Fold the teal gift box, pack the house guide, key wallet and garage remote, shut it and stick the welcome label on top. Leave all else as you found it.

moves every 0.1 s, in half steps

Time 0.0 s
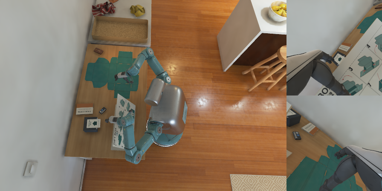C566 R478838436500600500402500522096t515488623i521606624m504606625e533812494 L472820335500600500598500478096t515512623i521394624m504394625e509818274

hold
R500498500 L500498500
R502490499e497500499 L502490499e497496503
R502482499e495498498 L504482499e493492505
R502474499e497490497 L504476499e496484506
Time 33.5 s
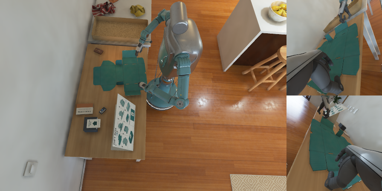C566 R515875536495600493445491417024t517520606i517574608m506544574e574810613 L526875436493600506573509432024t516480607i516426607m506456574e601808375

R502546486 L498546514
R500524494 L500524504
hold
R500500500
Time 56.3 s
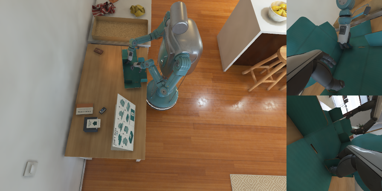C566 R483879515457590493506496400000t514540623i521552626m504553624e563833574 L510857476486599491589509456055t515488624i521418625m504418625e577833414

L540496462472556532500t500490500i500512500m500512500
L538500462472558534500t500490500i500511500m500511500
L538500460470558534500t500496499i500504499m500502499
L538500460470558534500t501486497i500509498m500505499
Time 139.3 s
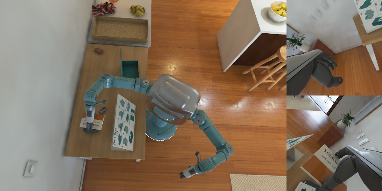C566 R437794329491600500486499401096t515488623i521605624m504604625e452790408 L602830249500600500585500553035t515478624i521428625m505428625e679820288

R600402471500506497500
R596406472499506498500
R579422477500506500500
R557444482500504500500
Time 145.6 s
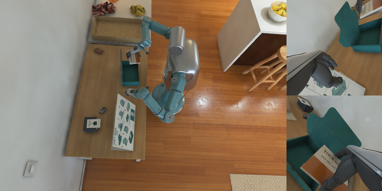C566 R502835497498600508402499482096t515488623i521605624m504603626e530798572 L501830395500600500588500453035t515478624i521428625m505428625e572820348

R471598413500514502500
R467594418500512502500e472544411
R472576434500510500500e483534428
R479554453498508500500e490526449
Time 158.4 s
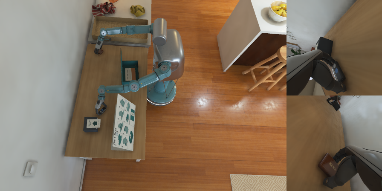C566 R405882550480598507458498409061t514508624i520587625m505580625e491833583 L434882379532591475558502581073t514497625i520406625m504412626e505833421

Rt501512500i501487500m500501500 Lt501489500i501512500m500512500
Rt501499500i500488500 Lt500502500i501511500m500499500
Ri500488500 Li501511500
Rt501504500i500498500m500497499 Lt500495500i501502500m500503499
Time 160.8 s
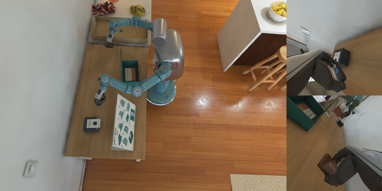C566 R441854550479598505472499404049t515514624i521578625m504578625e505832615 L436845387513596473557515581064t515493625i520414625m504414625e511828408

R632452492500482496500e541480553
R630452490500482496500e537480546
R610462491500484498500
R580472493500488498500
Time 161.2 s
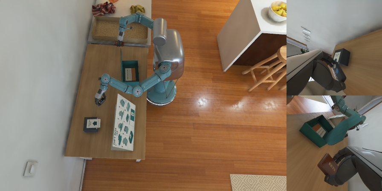C566 R467844548478598503484499401049t515514624i521578625m504578625e513828625 L436845388513596474556515581064t515493625i520414625m504414625e511829408

R546484497 L498500500
R518492499
hold
hold
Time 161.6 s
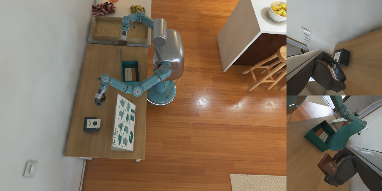C566 R473842548479598502487499401049t515514624i521578625m504578625e515827626 L436845388513596474556515581064t515493625i520414625m504414625e511828408

hold
R500494500 L502494500
R500484500e502492496 L502484500e501490508
R502472500e506482494 L502472500500500502500e503478516
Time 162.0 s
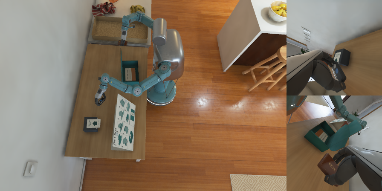C566 R473841548480598502487499401049t515514624i521578625m504578625e514827626 L436843387513595473556515581064t515493625i520414625m504414625e511828408

R502462500500500502500e508470494 L502462502e503464520
R502456500e507464492 L502454502e503456520
R500448500e505458490 L500448500e501450522
R500446500e505456490 L500446500e501446522
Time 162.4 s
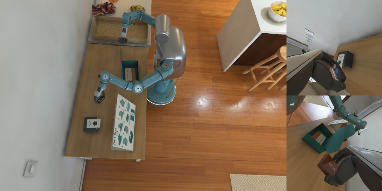C566 R473831548479598502487499401049t515514624i521578625m504578625e516819624 L436833388512596474556515581064t515493625i520414625m504414625e512818413

R500448500e507456492 L500450500e503446520
R500454500e508458494 L500454500e505448518
R500456500e508460494 L500458500e505450516
R500458500e508460494 L500458500e505450516
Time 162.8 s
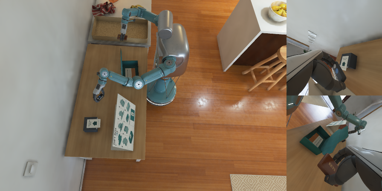C566 R473821548479598502487499401049t515514624i521578625m504578625e517810622 L436823388513596474556515581064t515493625i520414625m504414625e512807417

R500456500e508458494 L500456500e505448516
R500460500e508460496 L500460500e505448516
R500458500e508460496 L500460500e505448516
R500458500e508460494 L500460500e503446516
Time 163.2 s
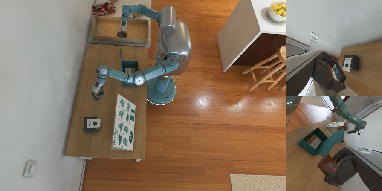C566 R473812548479598502487499401049t515514624i521578625m504578625e519801621 L436814388513596474556515581064t515493625i520414625m504414625e513795420

R500454500e508458494 L500454500e503442516
R500456500e508458494 L498456500t499474497e503442516
R500458500e506458496 L498458500e503442516
R500460500e506460494 L500460500e503444516
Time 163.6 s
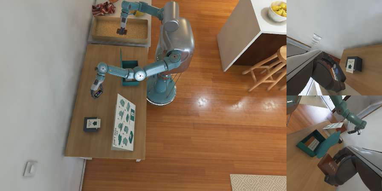C566 R473802548479598502487499401049t515514624i521578625m504578625e520792619 L436805387513596474556515581064t514493624i520414625m504414625e514783424

R498456500e506460494 L500458500e503442518
R500456500e506458494 L500458500e503438518
R500460498e506460494 L498462502e503438518
R498470500e508466496 L498470500500500500500e503444516
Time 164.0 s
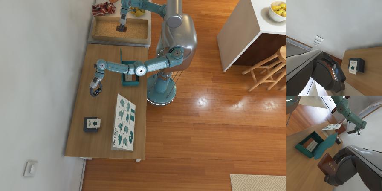C566 R473793548479598502487499401049t515514624i521578625m504578625e521783618 L436796388513596474556515581064t514494624i520414625m504414625e515770428

R498482500e506480496 L498482500e501462512
hold
Lt502474497
hold
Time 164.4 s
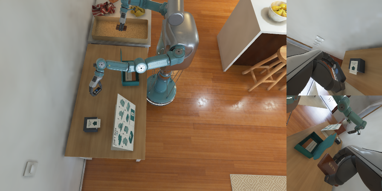C566 R473791548479598502487499401049t515514624i521578625m504578625e522781617 L436794388513596474556515581064t514494624i520415625m504414625e515765429

hold
hold
B499501500
B495507500
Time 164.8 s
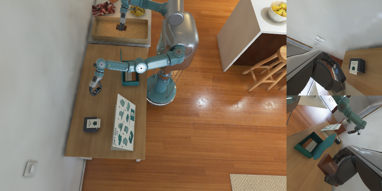C566 R473791548479598502487499401049t515514624i521578625m504578625e522781617 L436794388513596474556515581064t514494624i520415625m504414625e515765429

B487517500
R504496496500500500500 B477529501
B470537502
B468541502
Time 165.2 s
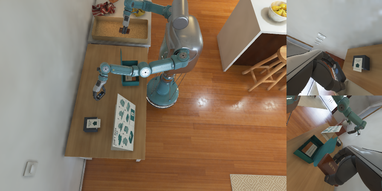C566 R482791537479598502487499401049t515514624i521578625m504578625e532781606 L446794376513596474556515581064t514494624i520415625m504414625e525765418

B471538501
B476531501
B485520501
B494507500
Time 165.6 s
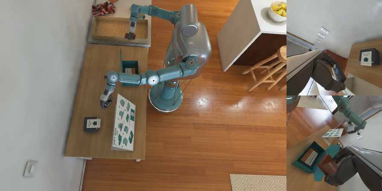C566 R495791523479598502487499401049t515514624i521578625m504578625e543781593 L459794362513596474556515582064t514494624i520415625m504414625e538765405

hold
Lt503474497
hold
hold
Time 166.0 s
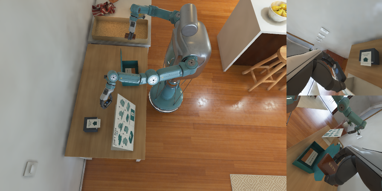C566 R494791524479598502487499401049t515514624i521578625m504578625e543781593 L458794363513596474556515582064t516494624i520414625m504414625e537765405

hold
hold
hold
hold
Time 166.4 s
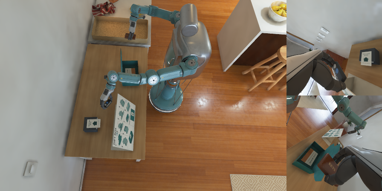C566 R494791524479598502487499401049t515514624i521578625m504578625e543781593 L458794363513596474556515582064t516494624i520414625m504414625e537765405

R502502498 L504500500
R506516494500498500500 L516504503500506498500
R509532485 L532508506500514496500
R513542479500496500500 L545512507498516496500t500474497m501511499
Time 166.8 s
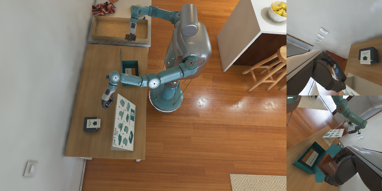C566 R495795522479598501488499401049t515514624i521578625m504578625e544782593 L462794364513595473560514579064t516494624i520414625m504414625e540774400

R522570465500492500500 L553514509498520496500
R529600448500490500500 L559518513500524494500
R526616436500488500500 L565522512500524492500
R518618431500488500500 L567524514498526492500
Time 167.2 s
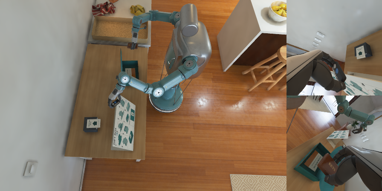C566 R500814512479598500495499400049t515514624i521578625m504578625e547792590 L474798366511595469572514568064t515494624i521414625m505414626e550790391

R504618430500488500500 L580540525497532490500
R490618430498490500500 L593560543497538490500
R480618431498490500500 L586572565497538490500
R472616433500490502500 L569576586499532490500e568556492
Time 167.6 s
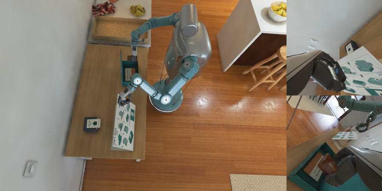C566 R499840497480598498503499400049t515514624i521578625m504578625e547804578 L492809375507593464588511546064t515494624i521414625m505414626e568805383

R471596446500492502500 L556578599499528490500
R478570461 L550580603500526492500
R489536479500498502500 L542578610500524492500
Rt501526495i499484497m500489497 L533574614500524492500
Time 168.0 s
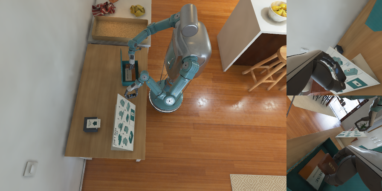C566 R495856488480598498507499400049t515514624i521578625m504578625e546809567 L502826396505592461596506528064t515494624i521414625m505414626e578815387

L525570617500524492500
L519568615500524494500
R498498500 L516556595500520496500
L512542569500516496500
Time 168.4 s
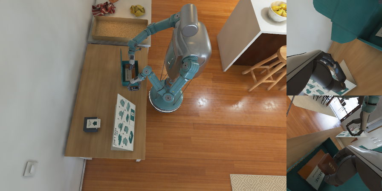C566 R494856488479598498507499400049t514513624i520578625m504578625e546809567 L507840420503592460599502511064t515494624i521414625m505414626e580822396

L506522540
R500500500
L500502500500500500500
hold
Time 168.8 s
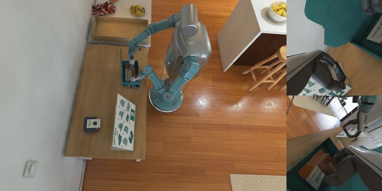C566 R494856487479598498507499400049t514513624i520578625m504578625e546809567 L507843425502591460600501508064t515494624i521414625m505414626e580823399

R500502500
R500528502
R500556504
R500564504
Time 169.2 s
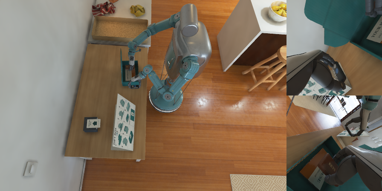C566 R494862488479598498507499400049t514513624i520578625m504578625e547810566 L507843425502591460600501508064t515494624i521414625m505414626e580823399

R500560502
R502554500
R502552500
R500540500
